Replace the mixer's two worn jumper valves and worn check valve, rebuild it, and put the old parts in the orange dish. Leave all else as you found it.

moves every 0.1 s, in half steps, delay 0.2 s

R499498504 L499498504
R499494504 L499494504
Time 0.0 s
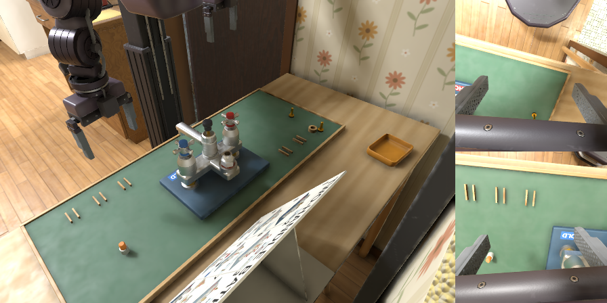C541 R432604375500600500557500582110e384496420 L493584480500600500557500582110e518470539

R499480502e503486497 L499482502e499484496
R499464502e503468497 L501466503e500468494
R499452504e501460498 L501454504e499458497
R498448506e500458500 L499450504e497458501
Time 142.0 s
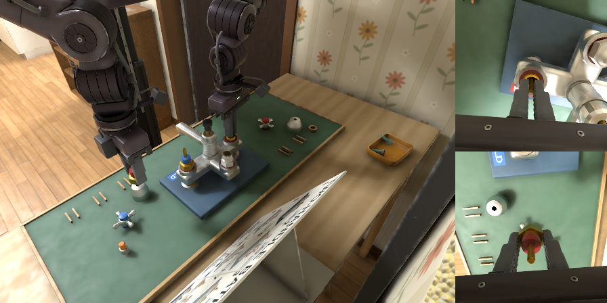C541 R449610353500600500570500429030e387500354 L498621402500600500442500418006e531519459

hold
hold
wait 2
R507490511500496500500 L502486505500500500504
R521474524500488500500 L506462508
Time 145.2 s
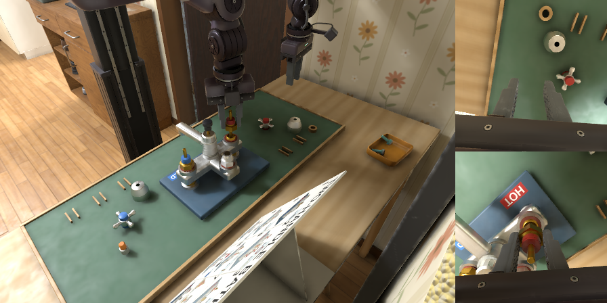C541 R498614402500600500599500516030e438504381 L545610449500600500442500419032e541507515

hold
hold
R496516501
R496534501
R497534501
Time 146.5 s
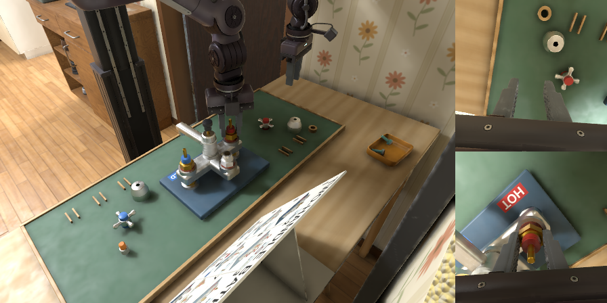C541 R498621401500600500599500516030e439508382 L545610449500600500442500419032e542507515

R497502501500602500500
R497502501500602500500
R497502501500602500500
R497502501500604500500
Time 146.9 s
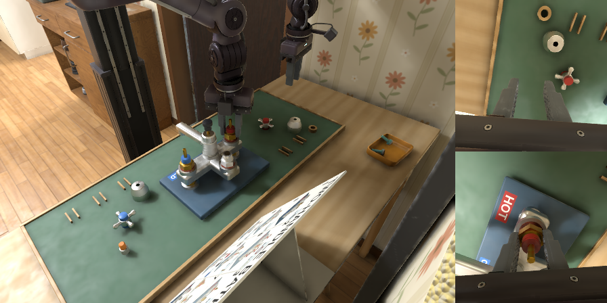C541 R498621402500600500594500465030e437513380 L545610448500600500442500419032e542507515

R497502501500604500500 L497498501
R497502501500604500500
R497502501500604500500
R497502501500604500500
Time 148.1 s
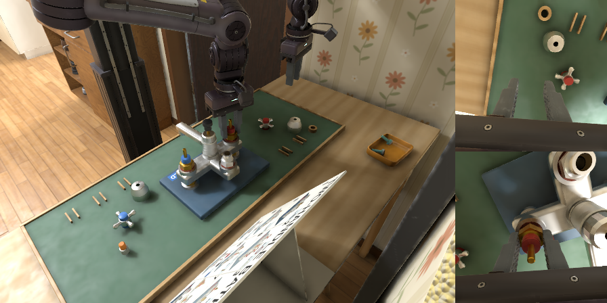C541 R498621402500600500413500451030e432529379 L545610449500600500442500419032e542507515

R497500501500604500500e502502505
R497500501500604500500e503498503
R497500501500602500500e501500503
R497500501500602500500e501498503
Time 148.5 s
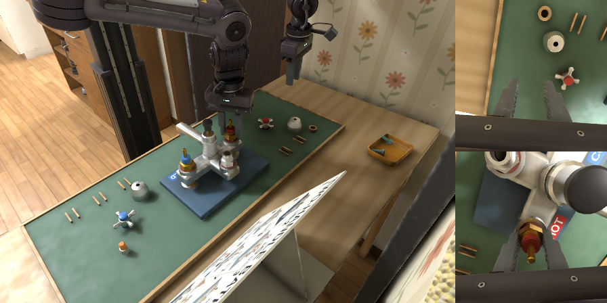C541 R498621402500600500408500538030e432529379 L545610449500600500442500419032e542507515

R497500501500602500500e502502505
R497500501500602500500e502502505
R496500501500602500500e503498503
R496500501500602500500e503502503
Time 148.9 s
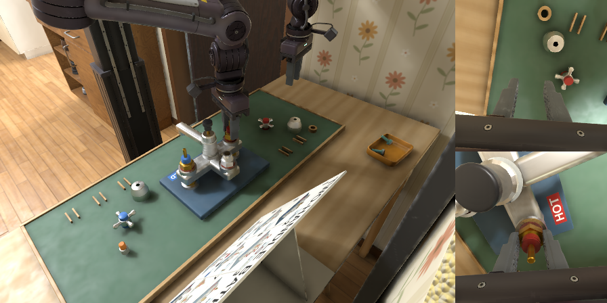C541 R498621402500600500462500592030e432529379 L545610449500600500442500419032e542507515

R496500501500602500500e505500504
R497500501500600500500
R497500501500582500500
R497500501500558500500
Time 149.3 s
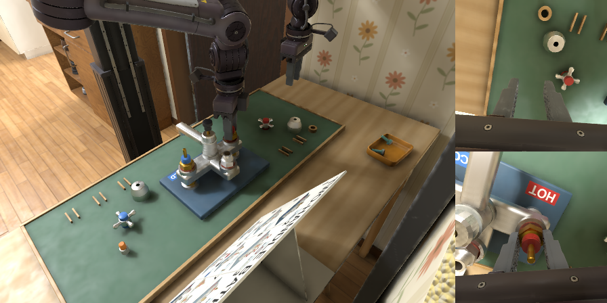C541 R498621402500600500530500596030e432529379 L545610449500600500442500419032e542507515

R496500501500532500500
hold
hold
hold
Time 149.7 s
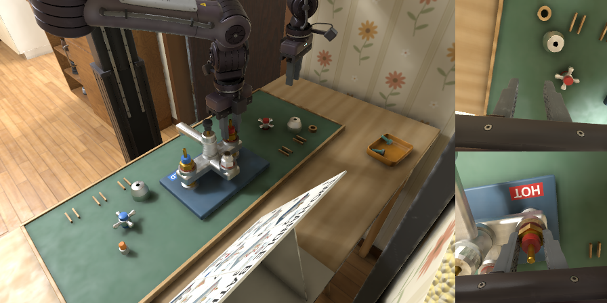C541 R498621402500600500576500565030e431532379 L545610449500600500442500419032e542507515

R497500501500500500512
hold
hold
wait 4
R496498499
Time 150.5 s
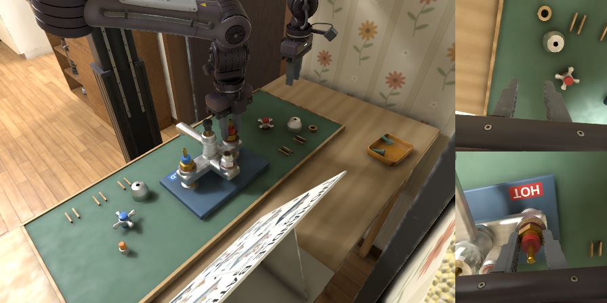C541 R498622402500600500577500564035e431532379 L545610449500600500442500419032e542507515

R496498499500496500500e506492502
R496496501500484500500e509490503
R497494501500466500500
R497496501500436500500
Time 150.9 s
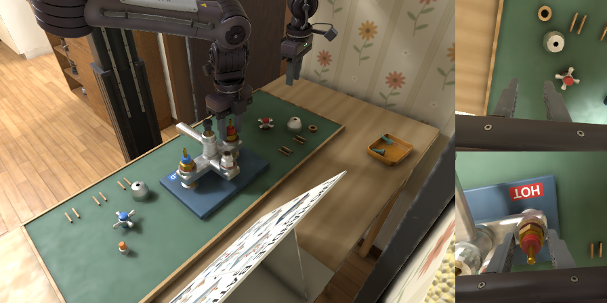C541 R498622401500600500576500565042e431531379 L545610449500600500442500419032e542507515

R497498501500408500500
R497498501501396498500e513470500
R496498501501396498500
R496496499500396500500
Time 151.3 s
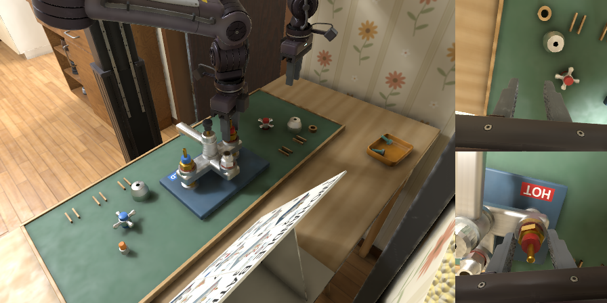C541 R498621402499600500538500593042e432528379 L545610449500600500442500419032e542507515

R497498501500396500500
R498498499500396500500e518468510
R496498501500394500500
R497498501501394498500
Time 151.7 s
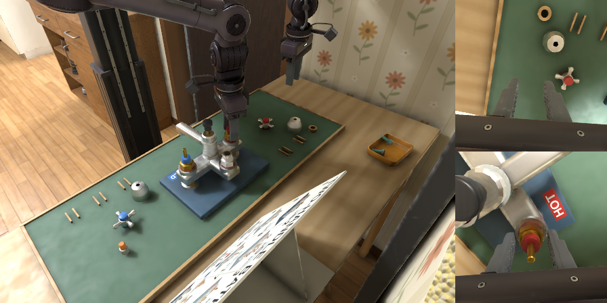C541 R498621402500600500459500591042e434522379 L545610449500600500442500419032e542507515

R496498501501396498500
R496498499500396500500e517464517
R497498501500394500500
R497498501500396500500e511486512
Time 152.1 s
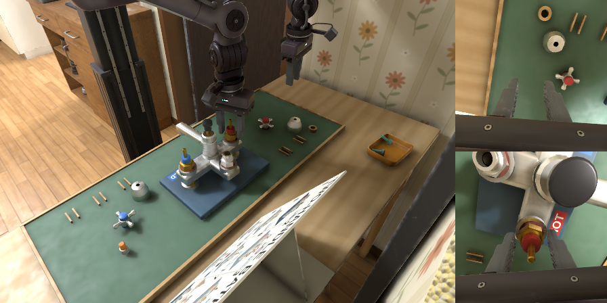C541 R498621402500600500409500542042e437514380 L545610449500600500442500419032e542507515

R497498501500396500500e502502505
R496498499501394498500e500502500 Le502498494
R496498499501394498500e499500502
R496498499500396500500e501506504
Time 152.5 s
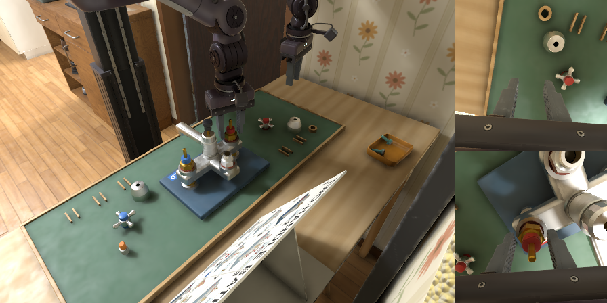C541 R498621402499600500412499453042e439510382 L545610449500600500442500419032e541509515

R495502502500396500500e503510503
R497498501500396500500e505504504
R498498499500394500500e502502505
R497498501500394500500e503506503
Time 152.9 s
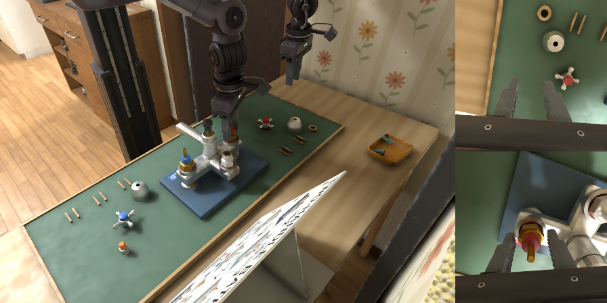C541 R498621402500600500473500404042e439510382 L545610449500600500442500419032e542507515

R496498501501396498500e502500501
R496500501500396500500e503498503
R496498499500398500460e504502506 Le502500494
R497496501500416500500e505502504
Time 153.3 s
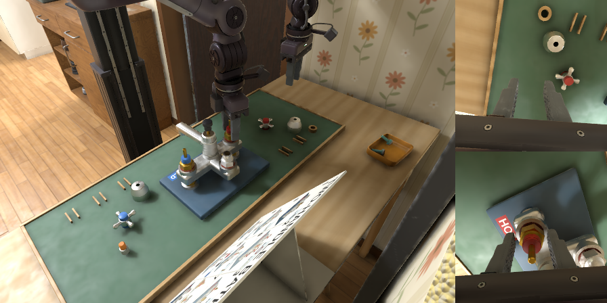C541 R498621402500600500551500414042e439510382 L545610449500600500442500419032e542507515

R498498499500440500500e503508503
R496502501500468500500
R498498499500490500500
hold
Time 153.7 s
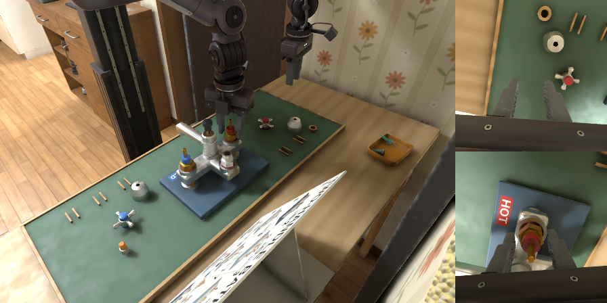C541 R498621402500600500593500462034e439510382 L545610449500600500442500419032e542507515

hold
hold
hold
R496498501500546500500
R497498501500594500500
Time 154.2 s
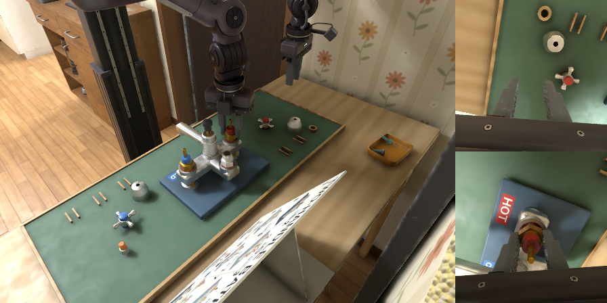C541 R498621402500600500594500466030e439510382 L545610449500600500442500419032e542507515

R496496501500606500500
R496496501501608498500
R496496501500608500500
R496496501500608500500
